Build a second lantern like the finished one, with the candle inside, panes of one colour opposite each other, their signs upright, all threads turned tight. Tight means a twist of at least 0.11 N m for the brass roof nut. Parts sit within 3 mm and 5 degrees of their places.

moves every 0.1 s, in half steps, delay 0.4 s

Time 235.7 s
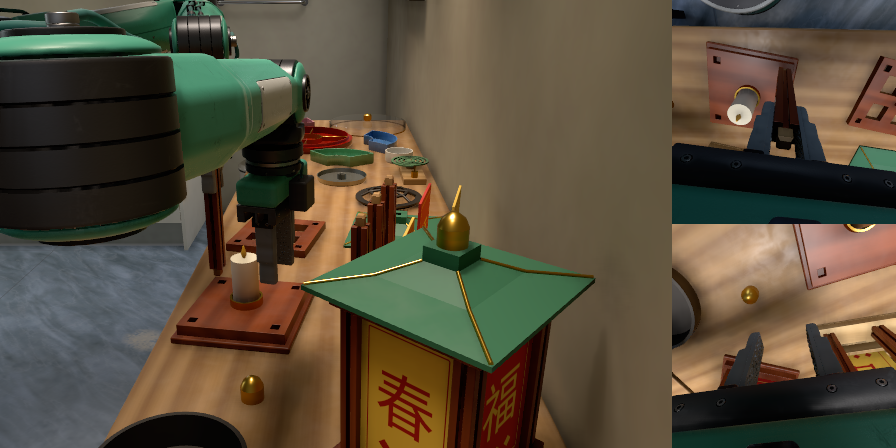C521 R488583418500600500528500596045e472518326 L458573472500600500517500599021e435513562

L498518498
L496516497
hold
L498502498
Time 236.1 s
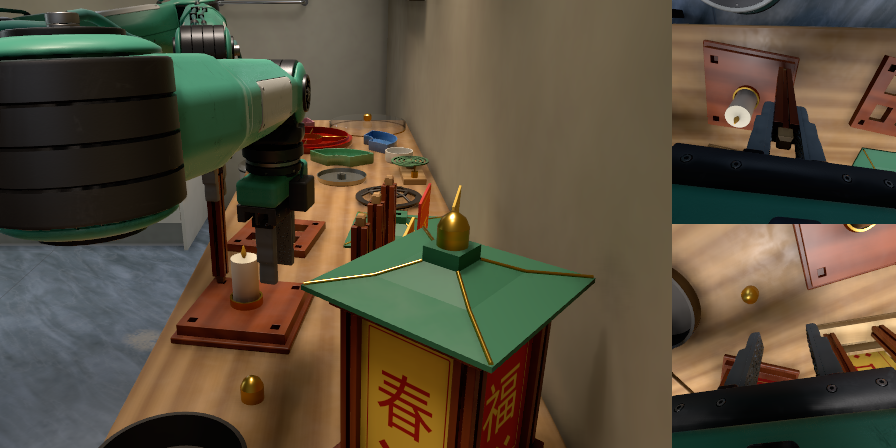C521 R488583418500600500528500596045e472518326 L459578472500600500517500599021e436516562

hold
hold
L498500500500500500519
hold
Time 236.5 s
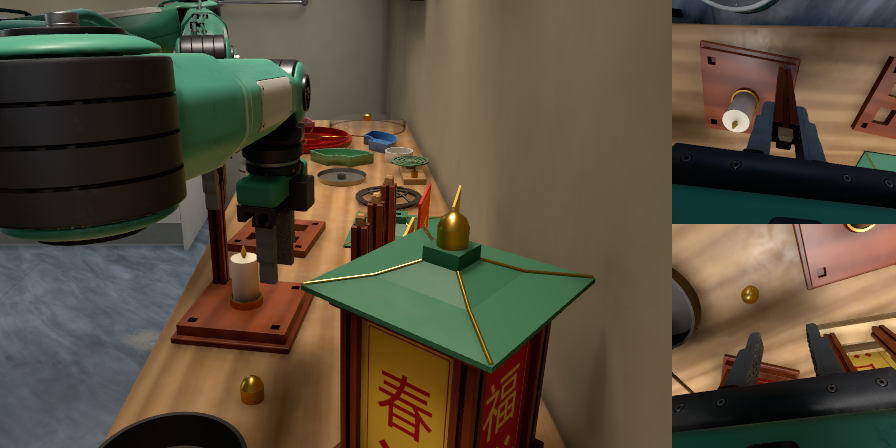C521 R488583418500600500528500596045e472518326 L459580472500600500517500599021e436517562

hold
hold
L498494498
L498474498
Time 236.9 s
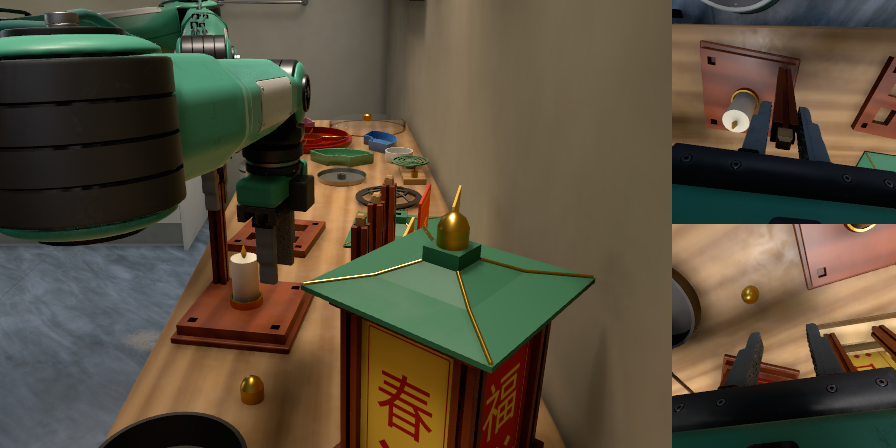C521 R488583418500600500528500596045e472518326 L459580472500600500517500599040e436517562

L505456495500500500505e503474492
L526462489
L552484481500502500500
L580508474500504500500
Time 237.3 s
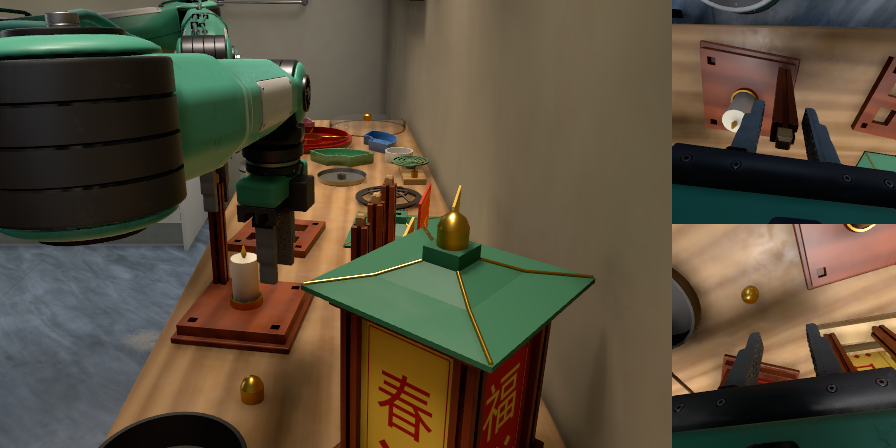C521 R488583418500600500528500596045e472518326 L459579472500600500517500599040e436517562

L599520469500506498500
L609518473500506498500e554508447
L611506482500506498500e548502450
L611486496500504498500e536494460
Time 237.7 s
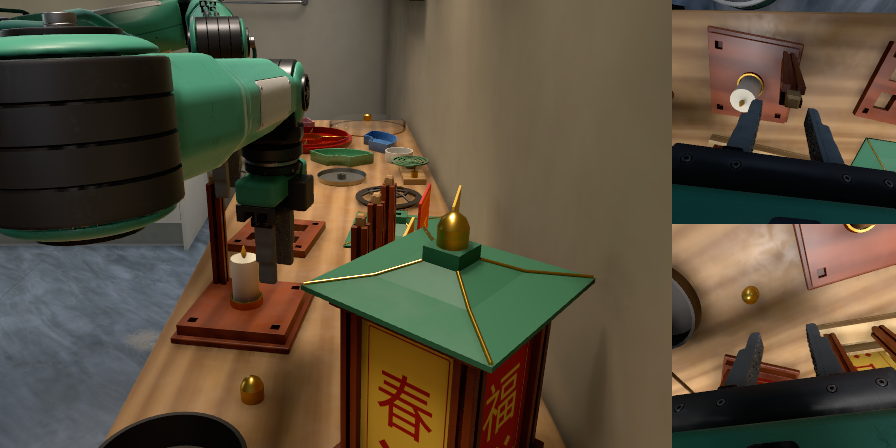C521 R488583418500600500528500596045e472518326 L469574469500600500518501598045e441514557

L608468508500504498500e529490465
L605454517500506498500e524486468
L599444524500506498500e522484469
L593444527500504498500e520482471
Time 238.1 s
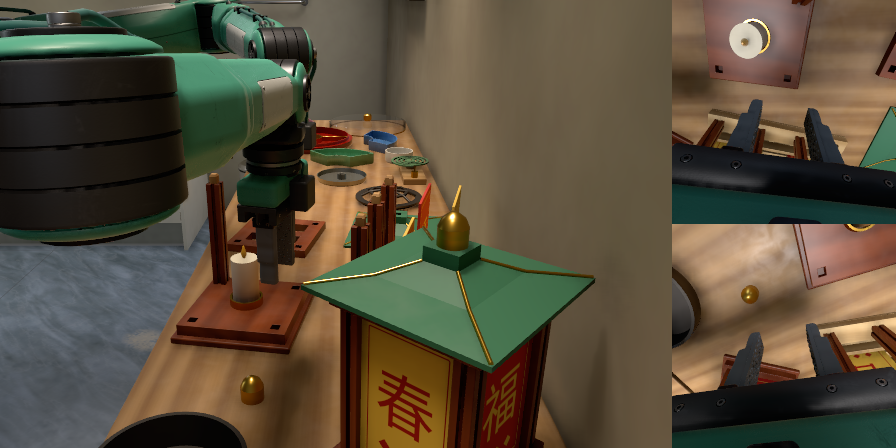C521 R488583418500600500528500596045e472518326 L493576465499600500522500598045e450514548

L587446526500504498500
L571464521500504498500
L552486516
L527510509
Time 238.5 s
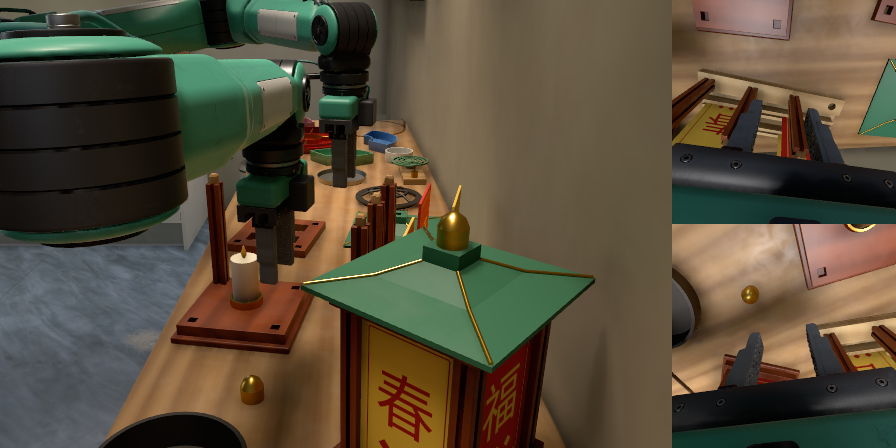C521 R488583418500600500528500596045e472518326 L514567469500600500525500597045e455510542

L510520502
L500516500
hold
hold
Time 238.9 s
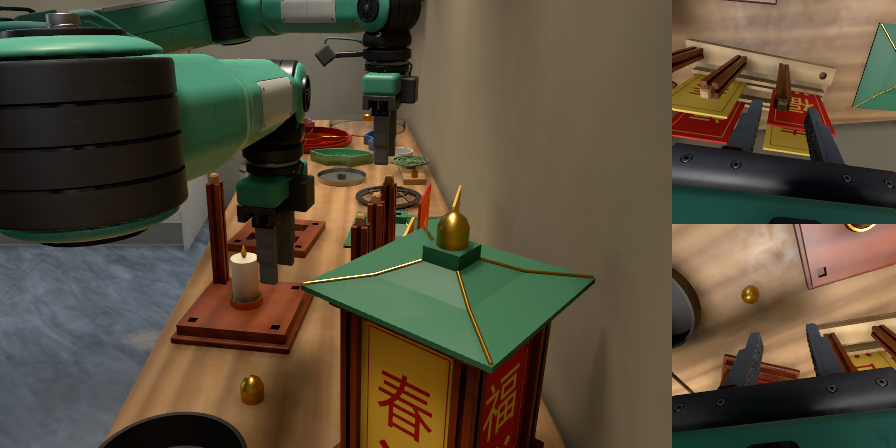C521 R488583418500600500528500596045e472518326 L526563473500600500527500596045e458510538

hold
L499520494500502500500
L502544488
L502564490e510524490
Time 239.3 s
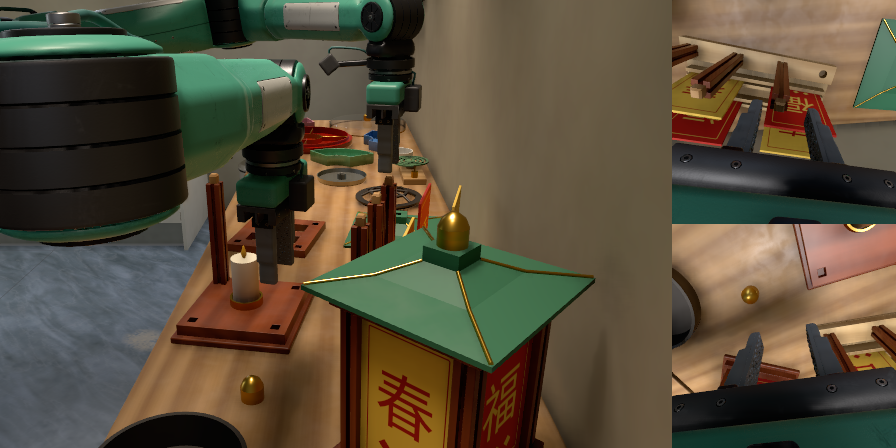C521 R488583418500600500528500596045e472518326 L526566473500600500527500596045e458511538

L501564496
L498550500
L498530500500500500469
L498514500
